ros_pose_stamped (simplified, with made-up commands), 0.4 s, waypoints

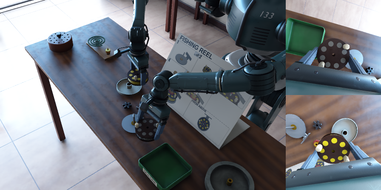R 439 -266 111, 0 0 -100, -19 -98 0, 93. L 582 -10 97, 32 2 -95, 4 -100 -1, 93. Base. Camera 1029 544 949, -44 -58 -69, -80 60 0
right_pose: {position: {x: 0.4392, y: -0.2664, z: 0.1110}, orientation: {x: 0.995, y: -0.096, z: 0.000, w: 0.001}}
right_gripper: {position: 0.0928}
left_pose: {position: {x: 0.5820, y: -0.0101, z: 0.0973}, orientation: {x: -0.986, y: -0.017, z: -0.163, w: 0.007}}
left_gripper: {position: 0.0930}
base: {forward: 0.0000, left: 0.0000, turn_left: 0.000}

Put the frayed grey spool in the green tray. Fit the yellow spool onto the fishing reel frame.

right_pose: {position: {x: 0.5465, y: -0.1456, z: 0.1205}, orientation: {x: 0.990, y: -0.142, z: 0.002, w: -0.002}}
right_gripper: {position: 0.0832}
left_pose: {position: {x: 0.5986, y: 0.0931, z: 0.0890}, orientation: {x: -0.955, y: -0.235, z: -0.175, w: 0.051}}
left_gripper: {position: 0.0835}
